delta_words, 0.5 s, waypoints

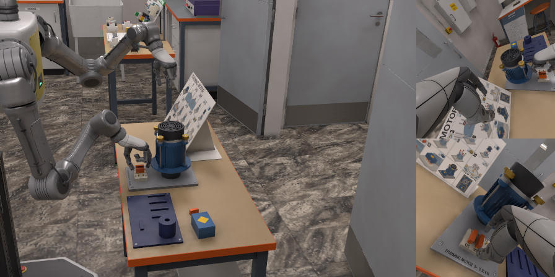R -237 901 1633, 7 100 -1, 98 -7 19, 25, tips 14 22 134, 16 82 135, 7 46 79, -11 43 71. L -162 657 1908, 0 100 -1, -78 0 63, 26, tips 14 -22 134, 16 -80 135, 7 -47 80, -11 -43 71. Base. Camera 963, 2 43 90, 100 -4 0

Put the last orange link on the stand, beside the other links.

R right 9 up 25 near 64 ccw 3 tipright 1 open 2t500499500i500499500m500501502r500500500 L right 0 tipaway 0 close 1t500500500i500501500m500500499r500500500 B500500500
